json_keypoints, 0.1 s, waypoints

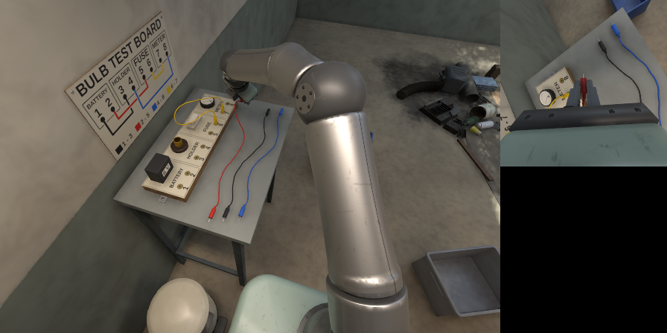R 657 409 947, 49 6 -87, -40 -87 -29, 11. Camera 2 172 1504, 55 18 -81, 31 -95 0
{"arm": {"points": [598.1, 401.3, 1051.2, 662.9, 422.5, 951.3, 650.4, 395.2, 942.3]}}

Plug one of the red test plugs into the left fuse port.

{"arm": {"points": [582.7, 406.5, 1065.0, 633.4, 428.5, 958.0, 622.3, 413.0, 951.4]}}
